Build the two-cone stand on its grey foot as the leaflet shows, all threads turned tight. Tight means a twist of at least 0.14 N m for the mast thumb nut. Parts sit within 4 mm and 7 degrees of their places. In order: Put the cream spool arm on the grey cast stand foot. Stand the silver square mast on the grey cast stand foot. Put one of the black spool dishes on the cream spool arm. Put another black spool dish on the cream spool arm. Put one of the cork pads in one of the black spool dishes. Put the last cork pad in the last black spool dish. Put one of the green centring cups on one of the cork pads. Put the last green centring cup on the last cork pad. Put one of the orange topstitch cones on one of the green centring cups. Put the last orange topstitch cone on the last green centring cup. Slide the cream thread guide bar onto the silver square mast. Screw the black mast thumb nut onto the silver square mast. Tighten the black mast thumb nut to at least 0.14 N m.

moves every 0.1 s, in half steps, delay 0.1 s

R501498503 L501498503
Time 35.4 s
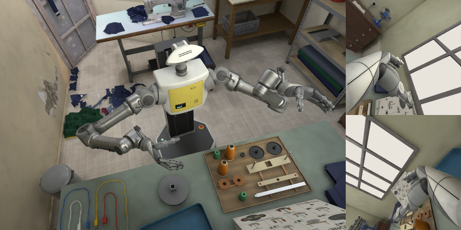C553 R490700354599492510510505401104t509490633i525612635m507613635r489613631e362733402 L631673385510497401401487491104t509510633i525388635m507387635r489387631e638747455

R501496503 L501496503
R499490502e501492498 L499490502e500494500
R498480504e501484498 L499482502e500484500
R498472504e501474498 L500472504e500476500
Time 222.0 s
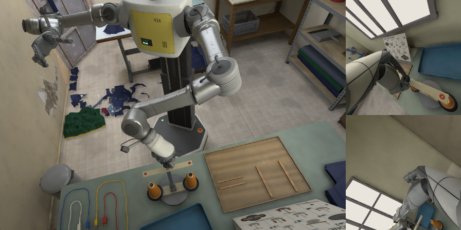C553 R384602410583492444444505417104t509490633i525612635m507613635r489613631e316636529 L478694337500600500410500544011t515469634i517431635m507451568r488454560e535620381

hold
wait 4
L503500502
hold
hold
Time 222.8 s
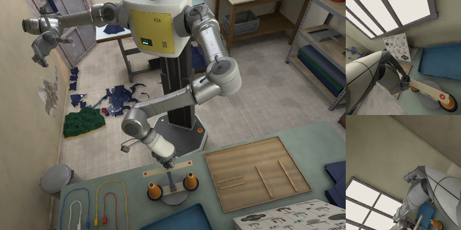C553 R384602410583492444444505417104t509490633i525612635m507613635r489613631e316636529 L478695337500600500410500544011t515469634i517431635m507451568r488454560e535620381

L504506500
L505514498
L504518500
L502516501
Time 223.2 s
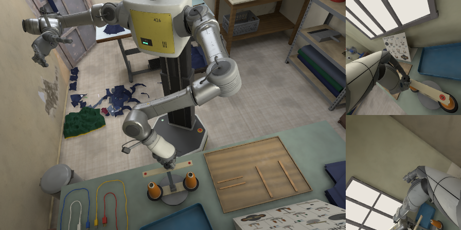C553 R384602410583492444444505417104t509490633i525612635m507613635r489613631e316636529 L479697337501600500410500544011t515469634i517431635m507451568r488454560e535621381

L501510503
hold
hold
L503498502
hold
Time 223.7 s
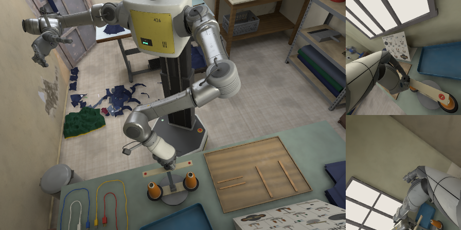C553 R384602410583492444444505417104t509490633i525612635m507613635r489613631e316636529 L479699337500600500410500544011t515469634i517431635m507451568r488454560e534623381

hold
L503504502
L503508502
L503508502
L502502501
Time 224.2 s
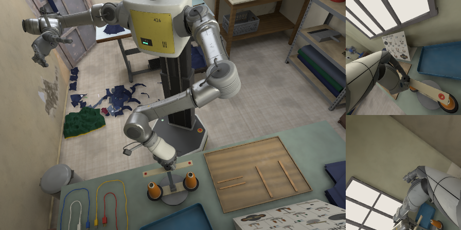C553 R384602410583492444444505417104t509490633i525612635m507613635r489613631e316636529 L479700337500600500410500544011t515469634i517431635m507451568r488454560e534623381

hold
hold
hold
Le488478498
R503498502e501500494 Le479456497
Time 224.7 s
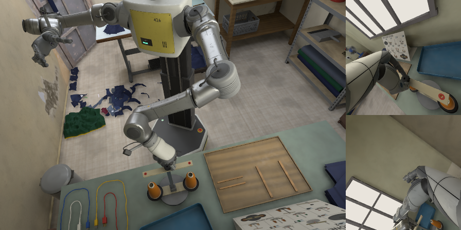C553 R384602410583492444444505417104t509490633i525612635m507613635r489613631e316636529 L479700337500600500410500544011t515469634i517431635m507451568r488454560e534624381

Re500500496 Le473446499
Le470450500
L502500501500508500500e481462501
L503500502500520500500
